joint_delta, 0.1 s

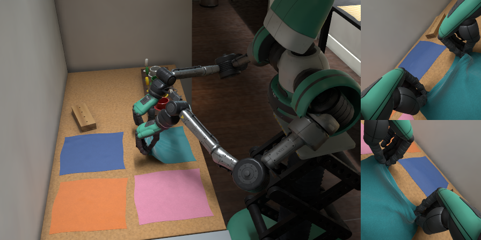R joints 39 45 -33 104 45 -67 14, 562 -207 830, 1 0 -100, 94 35 1, 0, tips 15 40 123, 24 49 125, 4 44 124, -13 47 122, -27 49 109. L joints 57 13 -56 93 22 -78 38, 564 -47 854, 6 1 -100, -94 34 -6, 0, tips 17 -41 122, 21 -54 126, 4 -43 123, -13 -47 122, -27 -49 110. Torso joints 221. Base. Camera 603 1130 1763, -11 -82 -56, -99 14 -1

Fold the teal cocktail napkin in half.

R498512509525502493510500t503519493i496488495m501497498l500500500 L494510498535486487512500t500490496i499510496m500501499r500499500l500500500 B500500500
